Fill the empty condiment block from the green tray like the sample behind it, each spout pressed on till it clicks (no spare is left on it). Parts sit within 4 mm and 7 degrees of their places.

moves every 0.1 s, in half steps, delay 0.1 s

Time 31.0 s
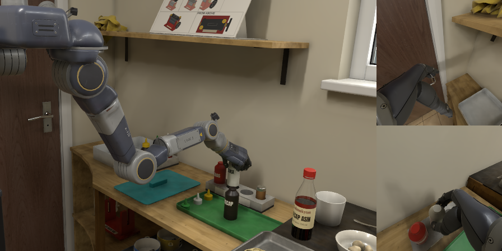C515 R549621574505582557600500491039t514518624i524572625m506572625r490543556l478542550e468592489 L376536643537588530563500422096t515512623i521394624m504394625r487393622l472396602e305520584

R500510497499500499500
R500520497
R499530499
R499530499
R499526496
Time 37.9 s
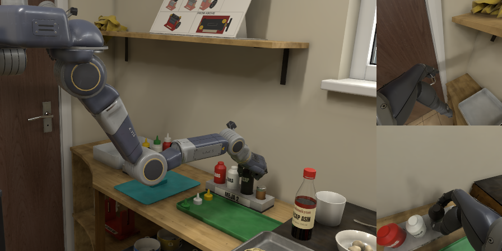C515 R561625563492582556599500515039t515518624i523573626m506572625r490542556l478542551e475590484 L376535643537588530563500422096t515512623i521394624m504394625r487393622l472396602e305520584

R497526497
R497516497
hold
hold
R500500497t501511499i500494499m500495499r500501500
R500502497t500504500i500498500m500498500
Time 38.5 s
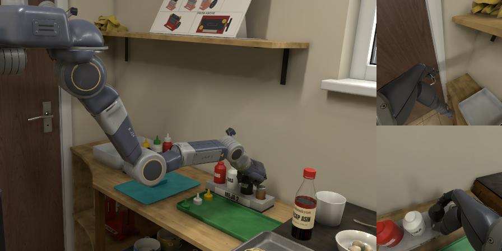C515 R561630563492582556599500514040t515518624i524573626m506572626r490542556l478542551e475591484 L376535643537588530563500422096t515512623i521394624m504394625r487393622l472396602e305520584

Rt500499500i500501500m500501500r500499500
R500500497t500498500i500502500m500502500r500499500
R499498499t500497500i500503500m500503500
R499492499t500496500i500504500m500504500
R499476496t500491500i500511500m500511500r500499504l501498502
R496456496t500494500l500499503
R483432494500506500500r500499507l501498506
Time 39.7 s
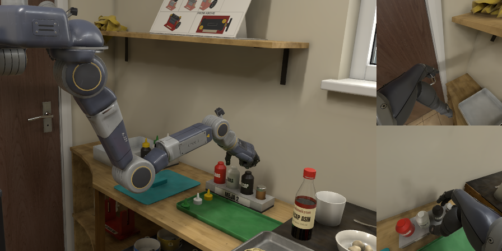C515 R546611559498582557600499504063t515508625i524586626m506585626r490540565l478540558e462597480 L376535643537588530563500422096t515512623i521394624m504394625r487393622l472396602e305520584

R464500490501504501500l501500501
R480502494
hold
R497500497
R499498499500500500500
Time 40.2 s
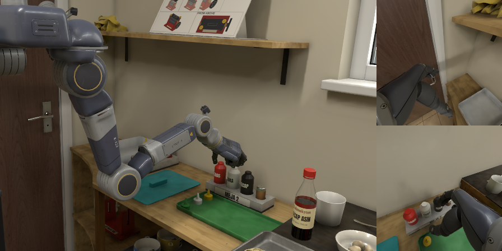C515 R539611557500582557600500501063t515508625i524586626m506585626r490540566l479539559e458599478 L376535643537588530563500422096t515512623i521394624m504394625r487393622l472396602e305520584

hold
hold
Rt500498500i499503500m500495498
Rt500492500i496509500m499481489
Rt500485500i493516499m499462468
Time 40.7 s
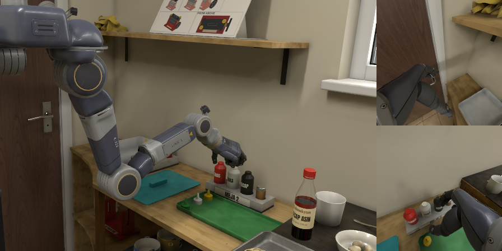C515 R539611558500582557600500501063t515507625i523587626m506582624r490540566l479539559e458599478 L376535643537588530563500422096t515512623i521394624m504394625r487393622l472396602e305520584

Rt500483499i493516498m500466460
Rt500488498m501480463
hold
hold
Rm500500497
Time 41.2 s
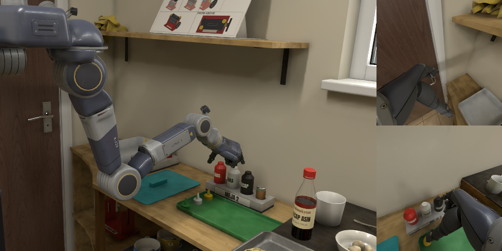C515 R539611558500582557600500501071t515488623i516605624m506543576r490540566l479539559e458599478 L376535643537588530563500422096t515512623i521394624m504394625r487393622l472396602e305520584

R496502496500502500500t500508501i499496501
R479520492500508500500t500516501i499489501
R458540487500516500500t500515501i500489501
R440556482500522500500t500512500i500487500
R430564480501526501500t500513500i500487500
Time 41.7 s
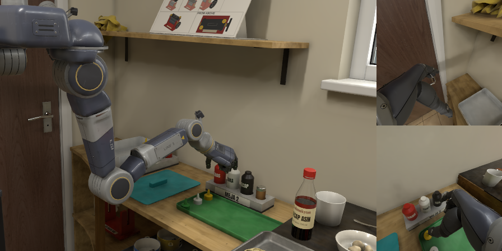C515 R533617556504582556600500493050t515503624i515594625m506544575r490540566l479539559e454601475 L376535643537588530563500422096t515512623i521394624m504394625r487393622l472396602e305520584

R427568480501528501500t500514500i500487500
R433566480501526499500t500513500i500487500
R447552484501520499500t500501500i500495500
R465536489501514501500t500503500i500495500m500500498r500500499
R479520492t500499500i500497500m500500499r500500501
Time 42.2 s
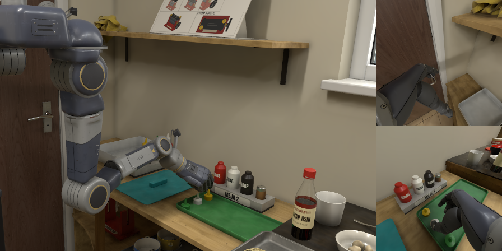C515 R516634551517582555595500470028t515517625i515577625m506544574r490540566l479539559e440603464 L376535643537588530563500422096t515512623i521394624m504394625r487393622l472396602e305520584

R487510495t500503500i500495500r500500501
Rt500501500i500499500m500500501r500500501
R500500497t500506499i500495499m500500499r500500499
Rt500503500i500498500m500500501
Rt500503500i500497500m500501500
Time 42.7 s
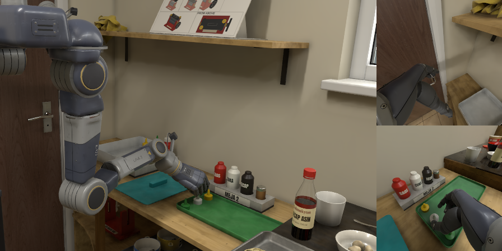C515 R514635551517582555595500470020t515522624i515571625m506543573r490540566l479539559e439603464 L376535643537588530563500422096t515512623i521394624m504394625r487393622l472396602e305520584

Rt500499500i500502500m500500501
Rt500499500i500501500
R501508501t500504500i500496500
R504524513i500497500
R504532516t500505500i500496500
R504530510t500504500i500496500
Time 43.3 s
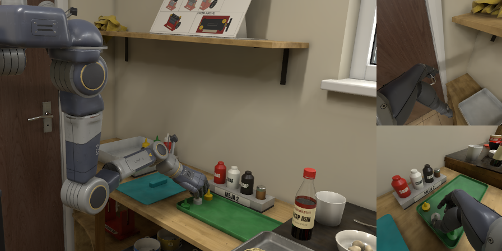C515 R515640553517582554595500470015t515526624i516569625m506543574r490540566l479539559e441603465 L376535643537588530563500422096t515512623i521394624m504394625r487393622l472396602e305520584

R501522501t500504500
R500510497t500504500i500496500
R500504497t500504500i500496500
R500500497t500504500i500496500
Rt500504500i500496500
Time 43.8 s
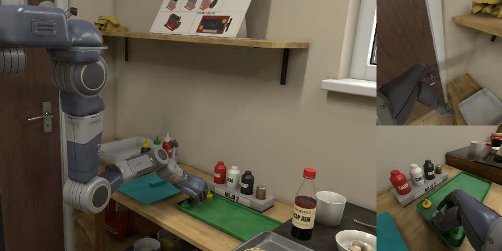C515 R515643554517582555595500470007t515531624i516564625m506543574r490540566l479539559e441603466 L376535643537588530563500422096t515512623i521394624m504394625r487393622l472396602e305520584

Rt500504500i500496500
Rt500504500i500495500
Rt499504500i500495500
Rt499504500i500495500
Rt500501500i500499500
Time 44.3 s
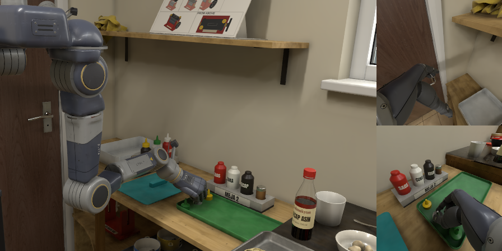C515 R515643554517582555595500470000t515537625i516558626m506543574r490540566l479539559e441603466 L376535643537588530563500422096t515512623i521394624m504394625r487393622l472396602e305520584

Rt501505498i501495498m500500499
Rt501509496i501491496m500500497r500500497l500500497
Rt501510496i502490496
Rt501510497m500500497r500500497
Rm500500497r500500497l501500498
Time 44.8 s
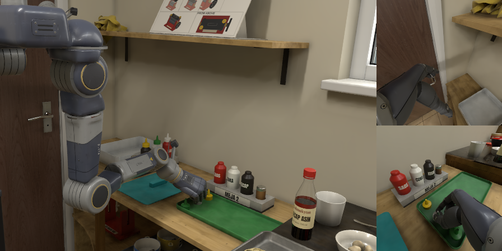C515 R515643554517582554595500470000t515538624i516556625m506543572r490540563l479540557e441603466 L376535643537588530563500422096t515512623i521394624m504394625r487393622l472396602e305520584

Rt501510497i501490497m500500497l501501498
R500496497i501491497m500500497r500500497l501501498
R500472497501502499500t501508497i501492497m500500497r500500497l500500498
R501444499t501507498i501493498m500500497l500500498
R507422510500502500500i501494498m500500497r500501498l500500498
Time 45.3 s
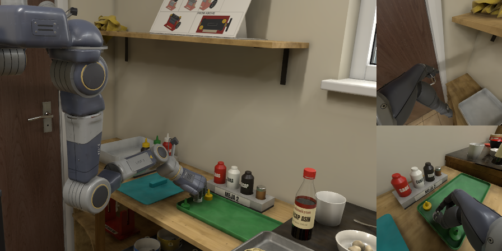C515 R515637554518582555595500469000t515537624i516556625m506544567r490540559l479540553e441603466 L376535643537588530563500422096t515512623i521394624m504394625r487393622l472396602e305520584

R516410523500504500500t501506498m500500497
R530418541500506500500i501494498m500501498l500501499
R542434557i501495498r499502500l500501500
R550450571500504500500m500500501e566474577
R554462576500506500500t501505499
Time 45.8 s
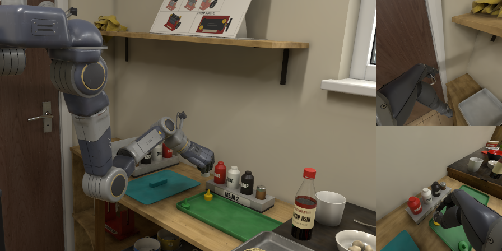C515 R524618567520582554594500465000t515537624i516557625m506545564r490542558l478541552e454599482 L376536643537588530563500422096t515512623i521394624m504394625r487393622l472396602e305520584

R555468574500506500500
R550470571500504500500l500500501
R539480557500504500500i500495499m500500501
R527494541t501506498
R516504520
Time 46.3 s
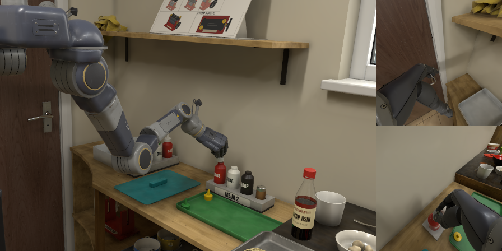C515 R535612584522582552592500461000t516537624i516557625m506544566r490542558l478541553e464590497 L376536643537588530563500422096t515512623i521394624m504394625r487393622l472396602e305520584

R507506507501500499500
R501504499
hold
hold
L500498497
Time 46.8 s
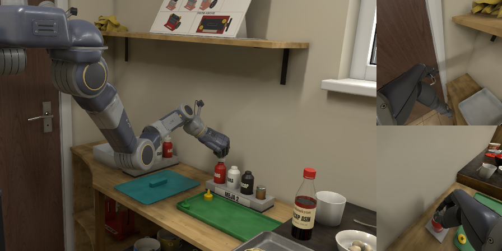C515 R537613586523582553592500461000t516538624i516557626m506544566r490542558l478541553e466588500 L376535643537588530563500422096t515512623i521394624m504394625r487393622l472396602e305520584

R500500497
R500502497499500496500
R497506497497500494500
R497510497499500496500
R499514496
R499520496
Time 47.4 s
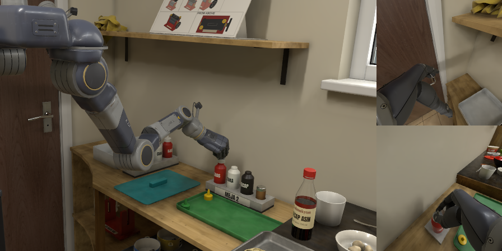C515 R537616586525582552592496461000t516538624i516557626m506544566r490542558l478541553e465588500 L376535643537588530563500422096t515512623i521394624m504394625r487393622l472396602e305520584

R499524496
R497532494
R497544491t499504499i501494498r500499501
R497548491
R499544493
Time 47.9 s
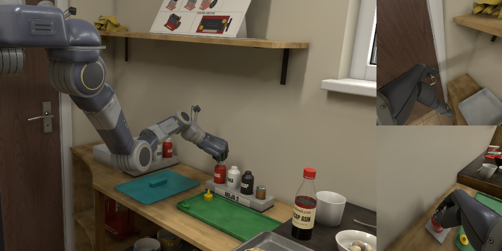C515 R537617586527580554592495461000t518538624i517558626m506544566r490542559l478541553e465589499 L375535642537588530563500422096t515512623i521394624m504394625r487393622l472396602e305520584

R500528497
R501510499
R501498499
R501490499
R500488497
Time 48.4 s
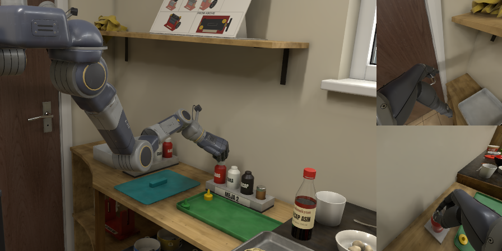C515 R537617586525582552592496461000t516538624i516557625m506544566r490541559l478541553e465589499 L377536643537588530563500422096t515512623i521394624m504394625r487393622l472396602e305520585

Rt501506498
hold
hold
hold
Rt502504499i501497499m500500501l501499500
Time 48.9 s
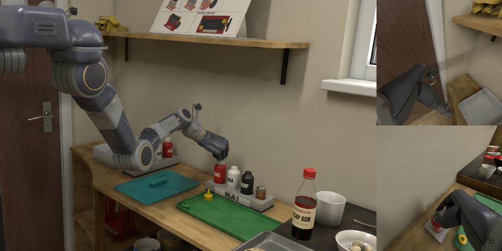C515 R537616586525582552592496461000t516538624i516557625m506544566r490541559l478541553e465589500 L376535643537588530563500422096t515512623i521394624m504394625r487393622l472396602e305520584

Ri500497499r500500501l501499501
hold
Rm500500501
Rt498501500i500498500
hold
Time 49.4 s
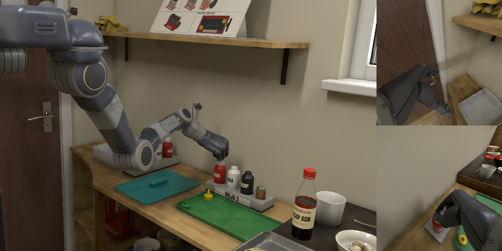C515 R537616586525582552592496461000t517541623i516555625m506544567r490541560l479540554e465589500 L376535643537588530563500422096t515512623i521394624m504394625r487393622l472396602e305520584

R500502497t498496500i500502500m500500502r500500502l500500501
R500504497t499488501i499511501m500499504r500499503l500499503
Rt499483501i499516501m500499504r500498504l500499504
R499498496t500485501i499515501m500499504l500499504
R495482488i499508500m500500502r500500502l500500502
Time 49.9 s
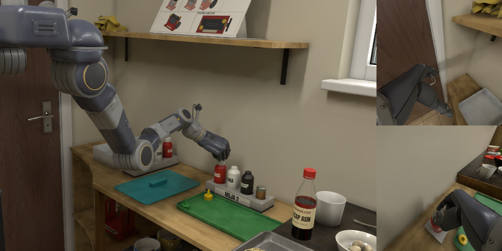C515 R537616586525582552592496461016t515525625i515569626m507543572r490539564l478539558e465589500 L376535643537588530563500422096t515512623i521394624m504394625r487393622l472396602e305520584

R488470478m500500502r500500502l501500501
R470482456
R456504435r500500501
R448524423499500501500
R445534420500500503500
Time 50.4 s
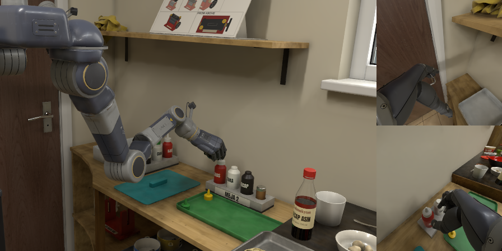C515 R529614576525582552592496461021t515522625i515571626m507543574r490540566l479539559e460594492 L376535643537588530563500422096t515512623i521394624m504394625r487393622l472396602e305520584

R445538420
R446540422
R446540422500500503500
R446540422
R448540423500500503500
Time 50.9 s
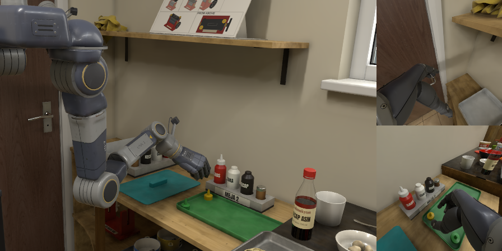C515 R514624555523582552592498461021t515521625i515571626m507543574r490540566l479539559e445602471 L376535643537588530563500422096t515512623i521394624m504394625r487393622l472396602e305520584

R449540427
R461534441
R473528459
R487520480
R495514491
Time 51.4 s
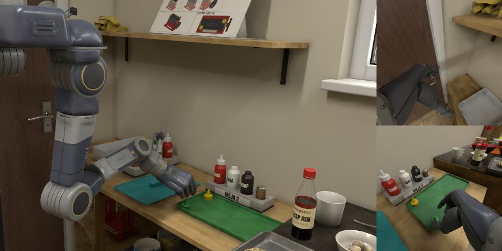C515 R503634539523582552592499461021t515521625i515571626m507543574r490540566l479539559e431602453 L376535643537588530563500422096t515512623i521394624m504394625r487393622l472396602e305520584

R499508496
hold
hold
hold
R504516507500500503500t500506500i500493500
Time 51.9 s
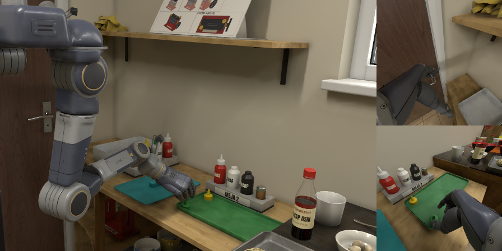C515 R503635539523583552592499461021t515521625i515571626m507543574r490540566l479539559e431602453 L376535643537588530563500422096t515512623i521394624m504394625r487393622l472396602e305520584

R506532516
R507534513t500506500i501493500
R503528506t500505500i501493500
R500516500501500501500t500505500i501493500
R499506499t499505500i500493500
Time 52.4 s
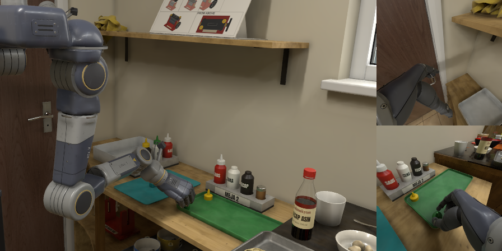C515 R504642542521583552592501461007t515530625i516561626m507543574r490540566l479539559e433602455 L376535643537588530563500422096t515512623i521394624m504394625r487393622l472396602e305520584

Rt500505500i501493500
Rt500505500i501493500
Rt500506500i501494499
Rt500503499
Rt501507497i501492497m500500499r500501499l500500499
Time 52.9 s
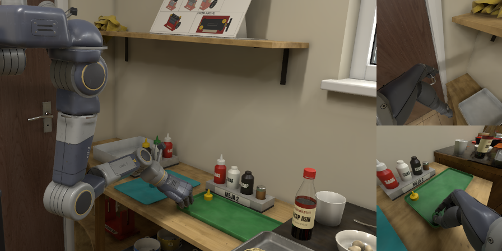C515 R504643542521583552592501461000t515534625i517555626m507543574r490540566l479539559e433602455 L376535643537588530563500422096t515512623i521394624m504394625r487393622l472396602e305520584

Rt501511496i502488496m500500497r500500497l500500497
R500494497
R500466497t501509497i501491496m500500497r500500497
R504436499t501508498i501492497m500500497r500500497l501501498
R517416509500502500500m500500497l501501498
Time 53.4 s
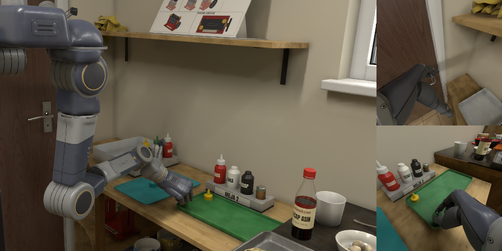C515 R504638542521583552592501461000t515535624i517553626m507543570r490540562l479539556e433602455 L376535643537588530563500422096t515512623i521394624m504394625r487393622l472396602e305520584

R533412521500504500500t501507498i501493498m500500497r500500497l500501498
R554426537500504500500m500500497l500500498
R570446549500504500500r500501498l500501498
R580460554500504500500m500501498
R583468557500504500500t501506498r500502499
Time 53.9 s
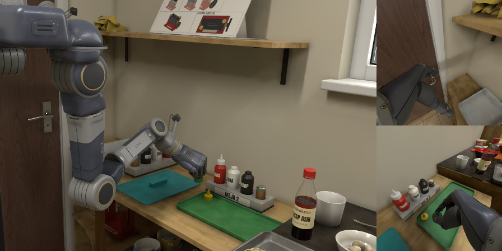C515 R520618553523583551591501458000t515535624i516554626m507543566r490541559l479541553e447602473 L376535643537588530563500422096t515512623i521394624m504394625r487393622l472396602e305520584

R583474557500504500500e569474572
R583474557501504499500i501493498e570466569
R584474556501504499500
R579478555501504499500
R563490545
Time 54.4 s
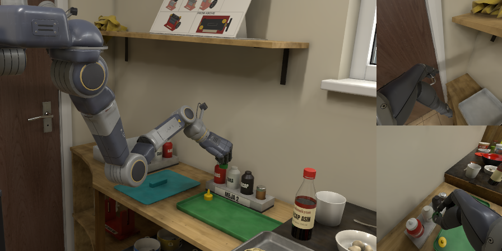C515 R542612570525583550589501455000t515534624i516554626m507544565r490542558l479541553e465592492 L376535643537588530563500422096t515512623i521394624m504394625r487393622l472396602e305520584

R546500531500502500500
R525506515
R508508503
R501506499
hold
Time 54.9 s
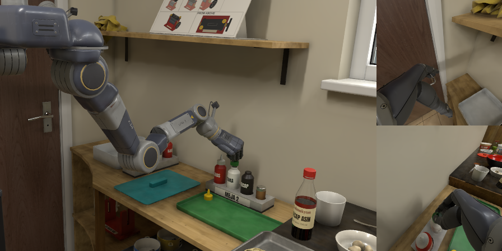C515 R549613574525583549589501454000t515534624i516554626m507544565r490542558l479541553e469588497 L376535643537588530563500422096t515512623i521394624m504394625r487393622l472396602e305520584

hold
hold
R499504499500500497500
R499506499500500494500
R497510497502500496500
R499514496
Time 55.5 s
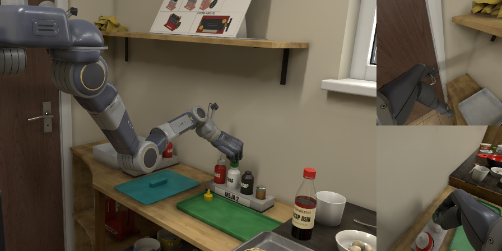C515 R549614575527583549589499454000t515534624i516554626m507544565r490542558l479541553e469588497 L376535643537588530563500422096t515512623i521394624m504394625r487393622l472396602e305520584

R499522496
R499526496
R497532494
R496544493
R496546493
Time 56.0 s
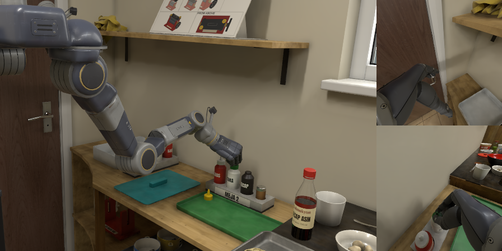C515 R549617575529581551589498454000t516535624i516554626m507544565r490542558l479541553e468589496 L376535642537588530563500422096t515512623i521394624m504394625r487393622l472396602e305520584

R497540494
R502524496
R501508499
R501496499
R500488497
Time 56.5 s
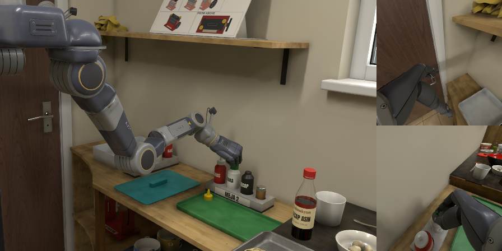C515 R549617575528582551589498454000t516534624i516554626m507544565r490542558l479541553e468589496 L376536643537588530563500422096t515512623i521394624m504394625r487393622l472396602e305520585

R499488496
R497490497
hold
hold
hold
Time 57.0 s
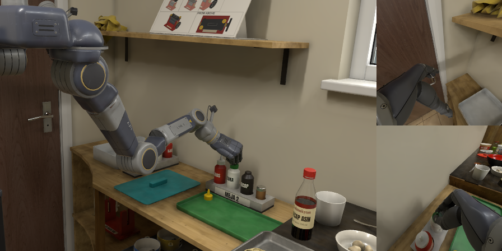C515 R549616575527582550589499454000t515534624i516554626m507544565r490542558l479541553e468589496 L376535643537588530563500422096t515512623i521394624m504394625r487393622l472396602e305520584

Rt502507499m500500501r500500501l500500501
Rt502505499i501495498
R500502497t500502500i500498500r499500500l500499500
R500504497t500499500i500501500m500500499r500500499l500500499
Rt500498500i500502500m500500499
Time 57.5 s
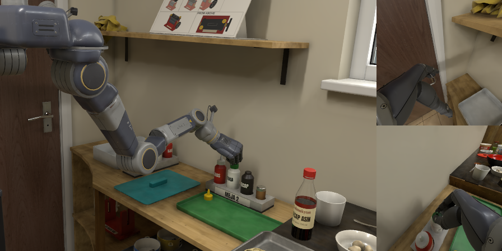C515 R549616575527582550589499454000t515534625i516555626m507544566r490542559l478541553e468589497 L376535643537588530563500422096t515512623i521394624m504394625r487393622l472396602e305520584

R499498496t500496500i500503500
R492484491t500495500i500504500
R481476485t500488500i499514500m500499503r500499503l500500502
R461496476t500489500i499515500m500499505r500498503
R443528465t500494500i499512499m500500504r500499506l501498504
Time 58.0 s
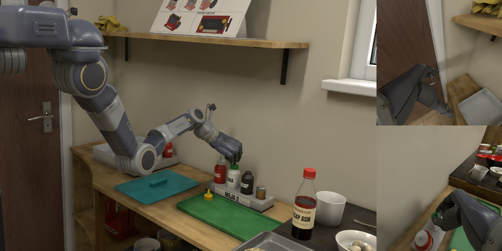C515 R546613573528582550589498454014t515525625i516564626m507544567r490541559l478541554e465591494 L376535643537588530563500422096t515512623i521394624m504394625r487393622l472396602e305520584

R434550461m500501504
R435560459503500500500m500501503l500500503
R439564464m500500504r500500502l500500502
R445560467m500500502l500500502
R458548476501500501500m500500502
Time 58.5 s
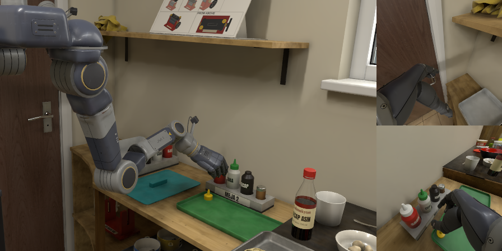C515 R529628564528582551589499454022t515522625i515572625m507544573r491540565l479540558e452600480 L376535643537588530563500422096t515512623i521394624m504394625r487393622l472396602e305520584

R474534483
R488522490l500500501
R495514494
hold
hold
